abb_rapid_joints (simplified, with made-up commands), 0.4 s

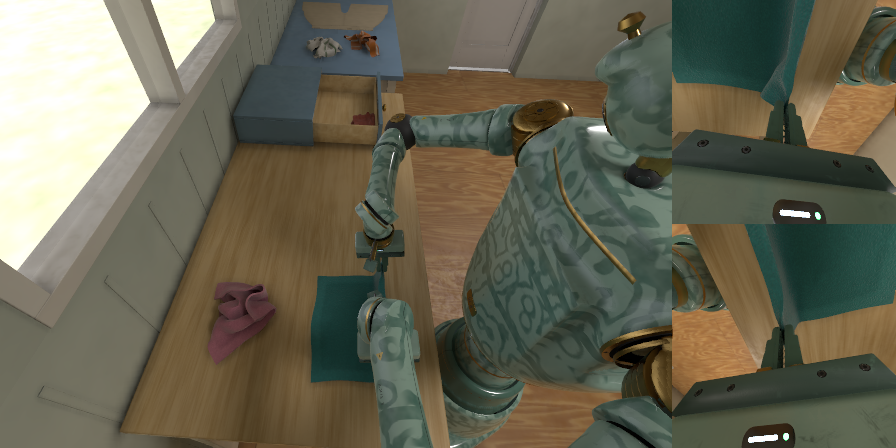R joints 69 34 -84 117 113 -113 29, 339 -112 105, -17 1 -98, 98 0 -17, 5. L joints 76 37 -92 120 112 -105 27, 330 123 105, -17 -1 -98, -98 -2 17, 4. Torso joints 354. Base. Camera 444 336 813, 2 -63 -77, -100 -6 2
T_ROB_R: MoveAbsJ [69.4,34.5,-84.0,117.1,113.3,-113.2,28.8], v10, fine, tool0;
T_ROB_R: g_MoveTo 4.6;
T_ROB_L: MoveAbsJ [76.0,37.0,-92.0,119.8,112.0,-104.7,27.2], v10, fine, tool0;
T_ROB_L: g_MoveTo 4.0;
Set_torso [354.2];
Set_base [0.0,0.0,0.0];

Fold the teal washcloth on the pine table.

T_ROB_R: MoveAbsJ [71.7,26.5,-79.8,89.8,124.6,-119.2,13.0], v300, fine, tool0;
T_ROB_R: g_MoveTo 3.6;
T_ROB_L: MoveAbsJ [78.3,29.7,-89.5,93.6,125.0,-109.9,10.5], v300, fine, tool0;
T_ROB_L: g_MoveTo 0.0;
Set_base [0.0,-0.1,0.0];
